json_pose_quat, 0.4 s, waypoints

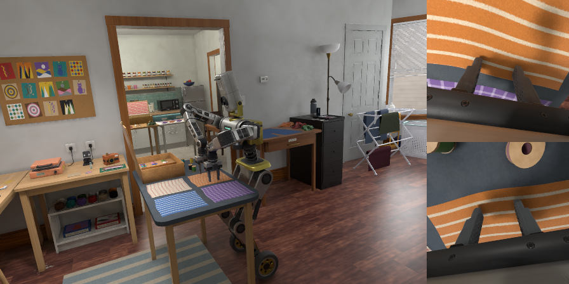R 285 -75 821, 0 0 -100, -100 -1 0, 50. L 287 106 822, 0 0 -100, -100 0 0, 50. Base. Camera 884 1584 1416, -37 -90 -21, -92 40 -7
{"right": {"position": [0.285, -0.075, 0.821], "rotation": [0.001, 0.710, -0.704, 0.000], "gripper": 0.050}, "left": {"position": [0.287, 0.106, 0.822], "rotation": [0.002, 0.709, -0.705, 0.000], "gripper": 0.050}, "base": [0.000, 0.000, 0.000]}

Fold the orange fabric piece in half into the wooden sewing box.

{"right": {"position": [0.285, -0.075, 0.811], "rotation": [0.000, 0.711, -0.703, 0.000]}, "left": {"position": [0.287, 0.106, 0.811]}, "base": [0.001, 0.000, 0.000]}
